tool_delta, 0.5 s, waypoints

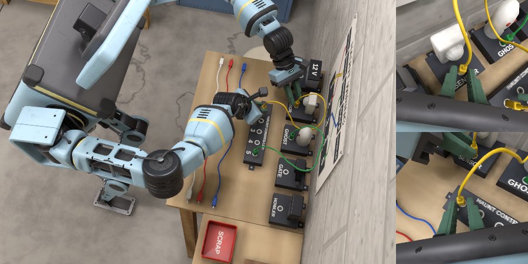R 183 1357 734, 55 76 34, 53 0 -85, 19. L 298 1358 770, 34 77 -55, -85 0 -53, 19. Base. Camera 1412, -1 90 43, 100 2 0

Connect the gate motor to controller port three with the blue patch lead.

R504518415501468478500 L511507420500466521500 B500500500
